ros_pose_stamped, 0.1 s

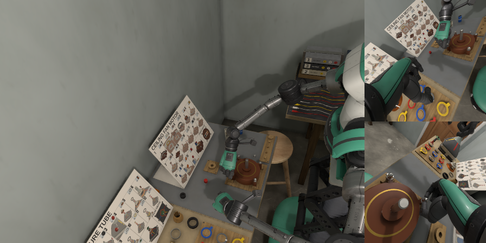R 465 73 58, 0 0 -100, -5 100 0, 3, tips 18 33 107, 18 59 109, 7 43 74, -10 40 66, -21 39 60. L 400 319 188, -11 -14 -98, -82 58 1, 31, tips 16 -15 107, 16 -78 108, 6 -44 75, -10 -40 66, -22 -39 59. Base. Camera 238 836 1235, 37 -62 -70, -91 -39 -13
right_pose: {position: {x: 0.4649, y: 0.0733, z: 0.0583}, orientation: {x: 0.027, y: -1.000, z: -0.001, w: 0.002}}
right_gripper: {position: 0.0030}
right_thumb: {thumb_x: 0.0176, thumb_y: 0.0332, thumb_z: 0.1070}
right_index: {index_x: 0.0182, index_y: 0.0592, index_z: 0.1087}
right_middle: {middle_x: 0.0067, middle_y: 0.0431, middle_z: 0.0739}
right_ring: {ring_x: -0.0102, ring_y: 0.0400, ring_z: 0.0656}
right_little: {little_x: -0.0211, little_y: 0.0389, little_z: 0.0595}
left_pose: {position: {x: 0.4005, y: 0.3194, z: 0.1882}, orientation: {x: 0.458, y: -0.884, z: 0.037, w: 0.081}}
left_gripper: {position: 0.0309}
left_thumb: {thumb_x: 0.0157, thumb_y: -0.0151, thumb_z: 0.1072}
left_index: {index_x: 0.0158, index_y: -0.0785, index_z: 0.1076}
left_middle: {middle_x: 0.0065, middle_y: -0.0436, middle_z: 0.0746}
left_ring: {ring_x: -0.0099, ring_y: -0.0401, ring_z: 0.0662}
left_little: {little_x: -0.0215, little_y: -0.0389, little_z: 0.0594}
base: {forward: 0.0000, left: 0.0000, turn_left: 0.000}

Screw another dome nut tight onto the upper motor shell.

right_pose: {position: {x: 0.4644, y: 0.0728, z: 0.0580}, orientation: {x: -0.018, y: -1.000, z: 0.002, w: 0.003}}
right_gripper: {position: 0.0000}
right_thumb: {thumb_x: 0.0181, thumb_y: 0.0392, thumb_z: 0.1029}
right_index: {index_x: 0.0187, index_y: 0.0544, index_z: 0.1046}
right_middle: {middle_x: 0.0062, middle_y: 0.0432, middle_z: 0.0723}
right_ring: {ring_x: -0.0103, ring_y: 0.0400, ring_z: 0.0642}
right_little: {little_x: -0.0211, little_y: 0.0389, little_z: 0.0575}
left_pose: {position: {x: 0.4003, y: 0.3193, z: 0.1883}, orientation: {x: 0.458, y: -0.884, z: 0.037, w: 0.081}}
left_gripper: {position: 0.0314}
left_thumb: {thumb_x: 0.0158, thumb_y: -0.0152, thumb_z: 0.1080}
left_index: {index_x: 0.0157, index_y: -0.0783, index_z: 0.1084}
left_middle: {middle_x: 0.0057, middle_y: -0.0441, middle_z: 0.0746}
left_ring: {ring_x: -0.0100, ring_y: -0.0402, ring_z: 0.0657}
left_little: {little_x: -0.0213, little_y: -0.0389, little_z: 0.0594}
